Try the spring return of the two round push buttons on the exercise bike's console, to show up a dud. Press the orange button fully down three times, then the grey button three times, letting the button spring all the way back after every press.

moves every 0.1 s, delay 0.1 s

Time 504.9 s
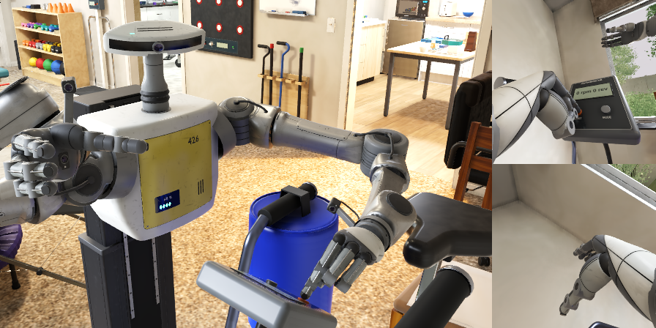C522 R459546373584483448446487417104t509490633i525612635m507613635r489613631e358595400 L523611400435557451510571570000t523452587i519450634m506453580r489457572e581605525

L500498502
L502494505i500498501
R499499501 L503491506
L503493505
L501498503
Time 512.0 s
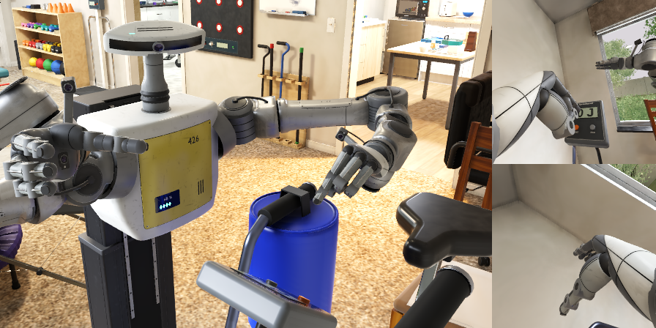C522 R459546373584483448446487417104t509490633i525612635m507613635r489613631e358595400 L530588431435558451510571570000t522452589i519447635m506453581r489457572e589586556

Lt488555535i505449498m500450546r498458556
Lt491549516i505471497m501441530r499432541
Lt496525501i504484496m501460509r501451517
Lt499509499m501481501r501476501
Lr501489499
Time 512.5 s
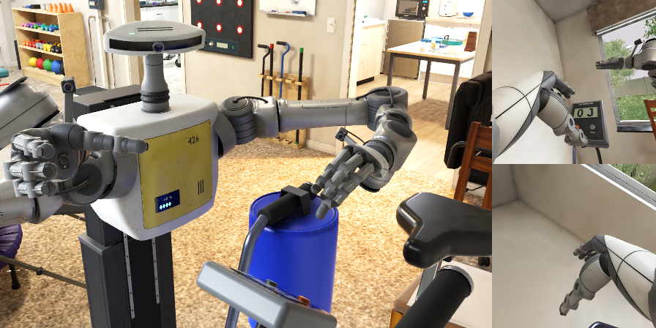C522 R459546373584483448446487417104t509490633i525612635m507613635r489613631e358595400 L530588430435558451510571570097t509507634i523395637m506393636r488398633e589586556

hold
hold
Lt500501500
hold
hold
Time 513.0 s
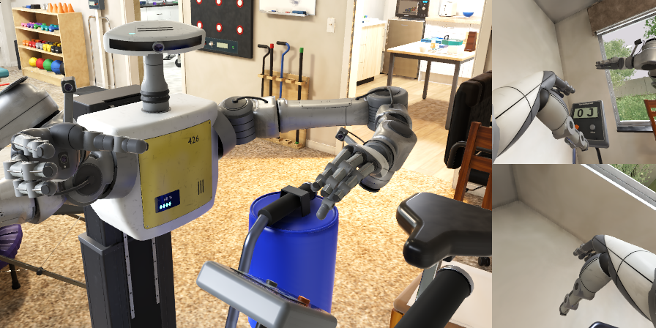C522 R459546373584483448446487417104t509490633i525612635m507613635r489613631e358595400 L530588430435558451510571570104t509510633i524392636m507388636r489387632e589586556

hold
hold
hold
hold
hold
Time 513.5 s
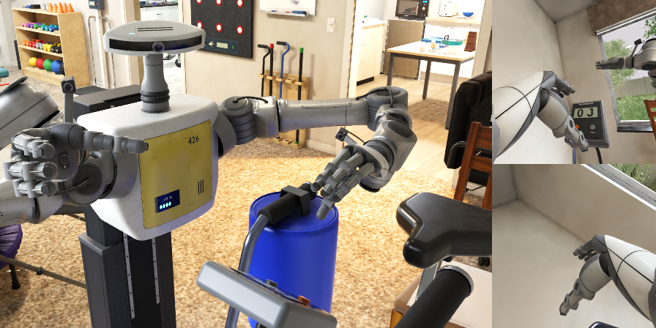C522 R459546373584483448446487417104t509490633i525612635m507613635r489613631e358595400 L530588431435558451510571570104t509510633i524392636m507388636r489387632e589586556

done
